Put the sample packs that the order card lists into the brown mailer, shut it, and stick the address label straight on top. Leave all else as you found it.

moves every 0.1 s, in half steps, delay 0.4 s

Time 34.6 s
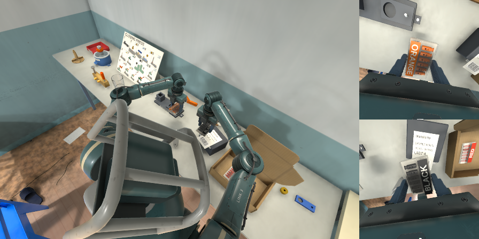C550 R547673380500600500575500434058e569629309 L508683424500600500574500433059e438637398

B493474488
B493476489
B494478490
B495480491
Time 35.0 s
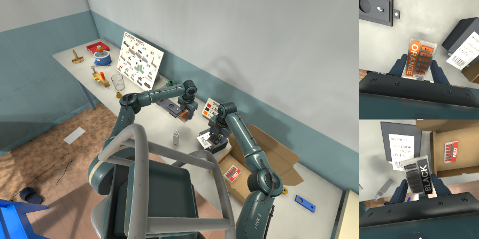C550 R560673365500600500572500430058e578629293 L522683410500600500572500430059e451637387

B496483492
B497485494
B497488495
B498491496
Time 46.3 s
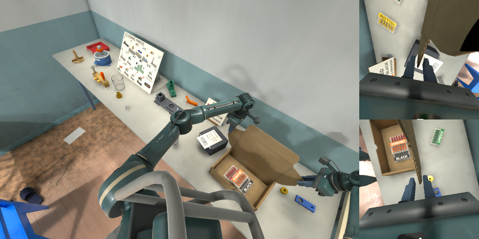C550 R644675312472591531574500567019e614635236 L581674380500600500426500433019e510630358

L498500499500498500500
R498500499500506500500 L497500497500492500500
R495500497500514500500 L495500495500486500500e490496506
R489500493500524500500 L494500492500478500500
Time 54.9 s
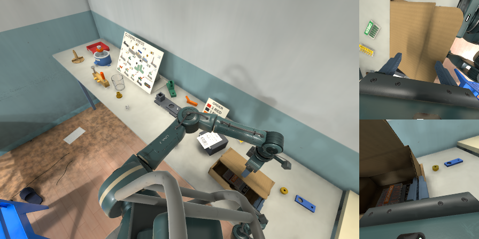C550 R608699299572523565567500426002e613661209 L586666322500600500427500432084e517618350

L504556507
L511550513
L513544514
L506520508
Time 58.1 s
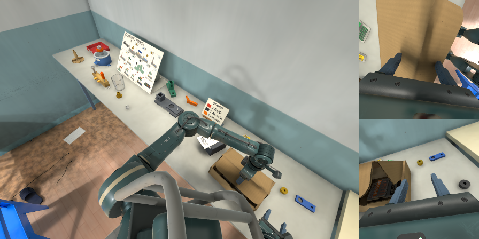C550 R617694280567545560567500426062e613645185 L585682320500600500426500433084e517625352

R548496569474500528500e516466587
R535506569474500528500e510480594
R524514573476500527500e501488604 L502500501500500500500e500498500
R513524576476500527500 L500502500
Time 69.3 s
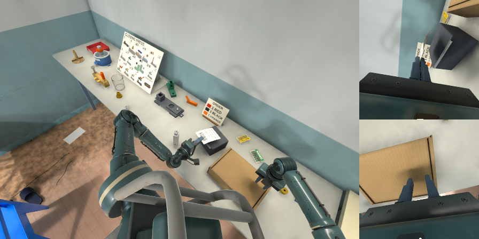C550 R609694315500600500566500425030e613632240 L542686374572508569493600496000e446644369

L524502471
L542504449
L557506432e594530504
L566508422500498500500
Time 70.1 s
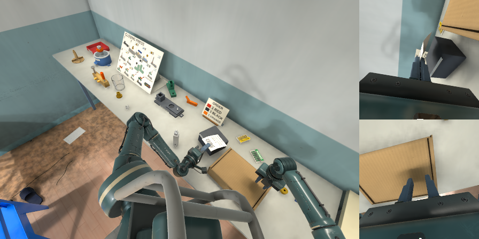C550 R609694315500600500566500425030e613632240 L552687362572508569493600496000e460649370

L565512418500488500500e605548431
L565512418500486500500e596546420
L563514419500486500500e575558410
L554518429499488502500e546566413
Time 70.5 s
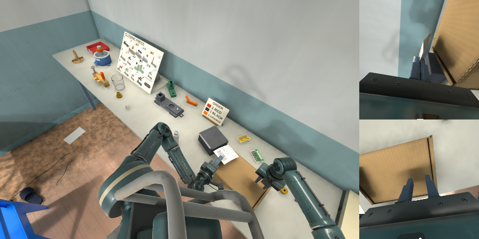C550 R609694315500600500566500425030e613633240 L567689345567508574493600495000e485660364

R498502501 L540524442497492503500e522562423
R491504510 L522532462494496507500e500552444
R480510520 L508540479491498510500e485544463
R466518534 L498540493488500515500e478534480
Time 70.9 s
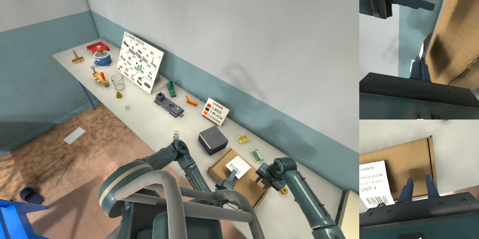C550 R609694315500600500566500425030e613632240 L579692330560508580493600494000e506671347

R457522546 L497534497485502517500e484520490
R451526551 L498524499488500515500
R454526550e468510551 L499514498489500511500
R463520538
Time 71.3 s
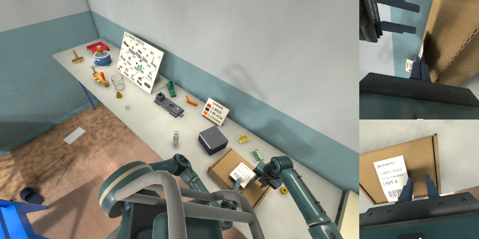C550 R607696317500600500566500425030e612633242 L585700321554517582487599489000e508683334

R474510526502502501500 L500502500
R488506513 L500502500499500502500
hold
R500500500 L500500500500500500500
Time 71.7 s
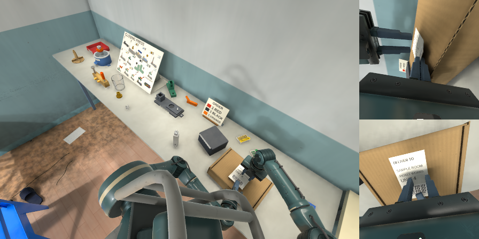C550 R598701327500600499566500425030e605636253 L585704320552529580478596480000e506686332

hold
R500502500
R500510500
R500518500
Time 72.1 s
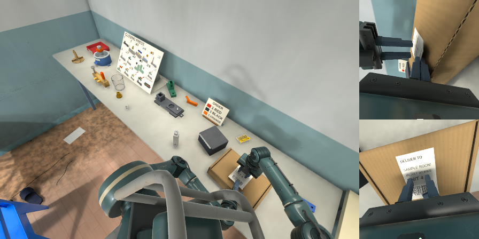C550 R594702330500600500565500424030e603637257 L585704320552530580477595480000e506686332

R500520500
R500518500
R500516500
R500512500
R501512498
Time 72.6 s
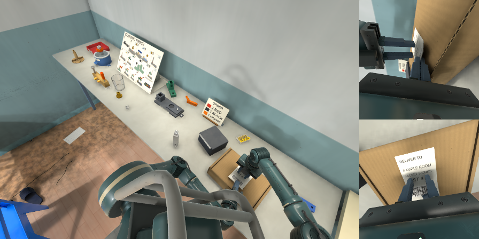C550 R594704330500600500565500424030e603638257 L585704320552530580477595480000e506686332

hold
hold
L501494502500500500512
L501492502
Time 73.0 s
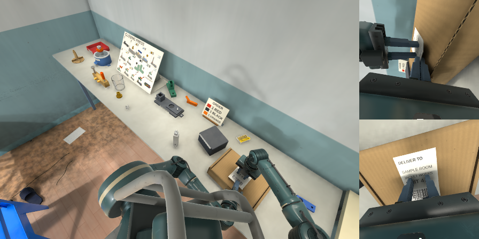C550 R594707330500600501565500424030e602639257 L585704320552530580477595480000e505686333

L501494502
L499500498
L493496488
L484492475e495516486
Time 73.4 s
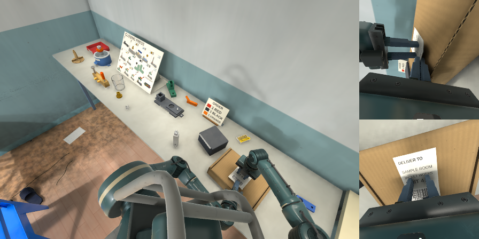C550 R594707330500600501565500424030e602639257 L585704320552530580477595479004e506686333

L472490474e482526483
R500508500 L461490482e471530486
R502496501 L450492501e451532497
R505484503 L442494518e434534505
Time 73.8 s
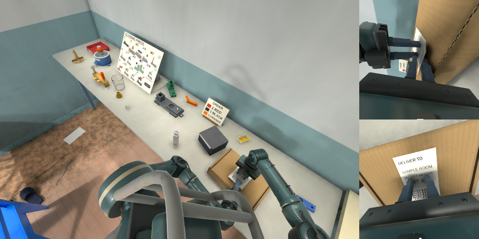C550 R594707330500600501565500424030e602639257 L584703319552530580477595479013e506686332

R517478515 L446496523502500501500e434528507
R529484524 L458498518e448520503
R532500527 L479500511e471512501
R527514524
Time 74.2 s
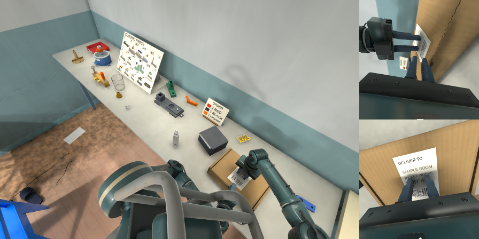C550 R594707330500600500565500424030e602639257 L576700316552530580477595479013e499692330

R515522514
R505522505
R499516502
R500510500
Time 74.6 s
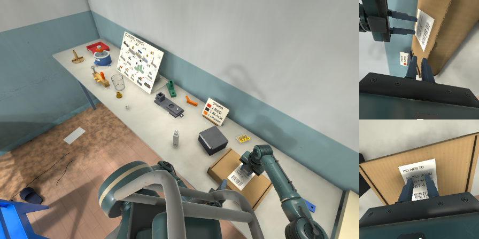C550 R599704335500600500565500424030e600638260 L567700320552530580477595480013e488696331

R500500500
R497488497
R489480489
R475482477e521484477
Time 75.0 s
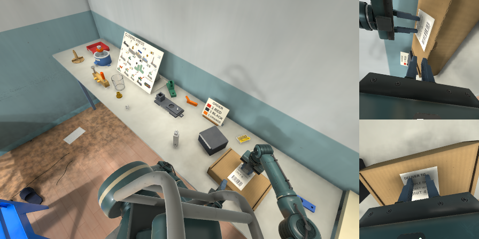C550 R601707336500600500565500424031e597640263 L567700319552530580477595480013e488697331

R456492462e528486466
R443498450e530490465
R443502450e525494467
R451502458e520494472
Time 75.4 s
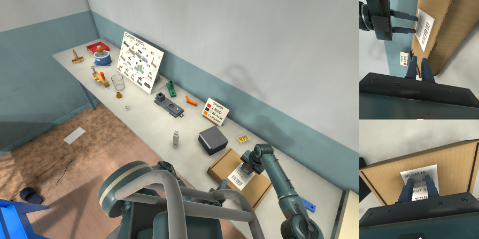C550 R600704336500600500565500424030e599639261 L567700320552530580477595480013e488697331

R468512471 Le500504500
R484520483
R491522496
R496526499
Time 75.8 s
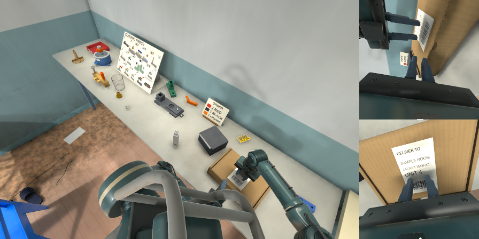C550 R590704326500600501565500424030e605637254 L567700320552530580477595480013e488696331

R500514500 L500500500
hold
hold
hold
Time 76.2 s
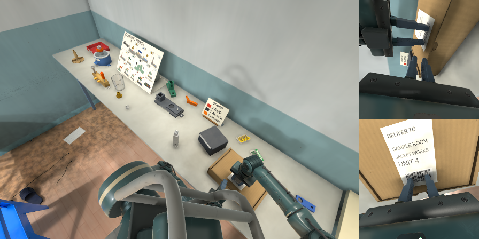C550 R585707322500600501565500424030e606637252 L567700320552530580477595480013e488697331

hold
L501500502
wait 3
R500500500 L493492511500500500540e487504501
R501484498498500501540 L484478521500500500540e471510501
R503458497500500500540 L473462532500500500540e456512501
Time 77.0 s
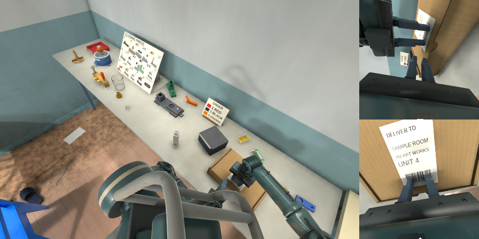C550 R585707322501600501565500424031e606637252 L567700319552530580477595480013e488697331

R509438490500500500540 L464450542500500500540e450512503
R521430477500500500539 L459444547500500500540e446510502
R532430465 L461446546500500500535e449510497
R535434462 L469458537e461510492
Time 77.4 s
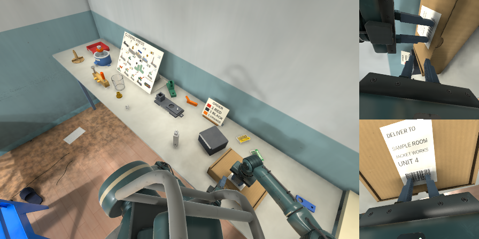C550 R585706322500600500565500424032e606637252 L565698322552530580477595480027e485698331

R531444463 L479472525e472510488
R524458471 L488486513e486506490
R517472482
R508486492
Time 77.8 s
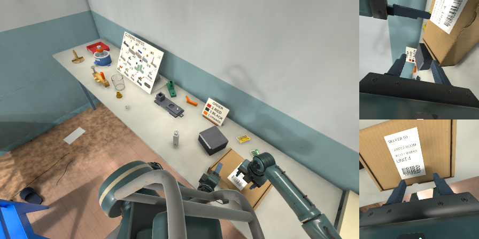C550 R590690316500600500565500424072e610629246 L556685332553530579477595479067e474700331

hold
hold
R500500500
hold
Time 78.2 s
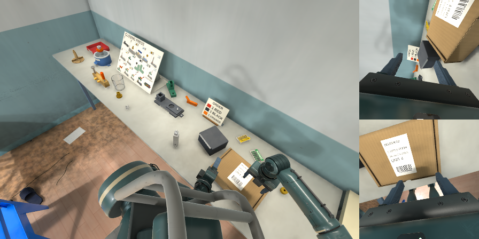C550 R595682311500600501565500424080e613624239 L554682335553530580477595480080e470701329

hold
hold
hold
hold
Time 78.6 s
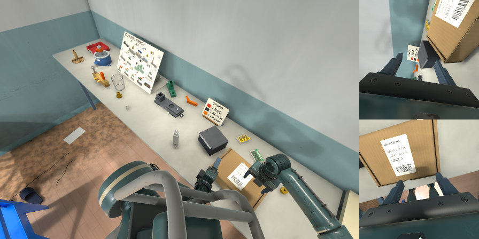C550 R595681311500600500565500424080e613624238 L554682335552530580477595480080e470701329

hold
hold
hold
hold
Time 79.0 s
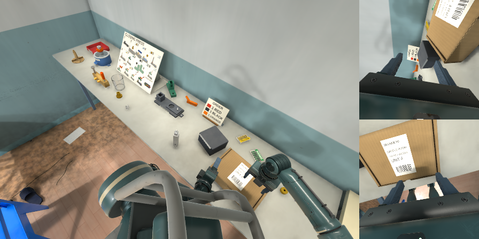C550 R595681311500600500565500424080e613624238 L554682335552530580477595480080e470701329

done
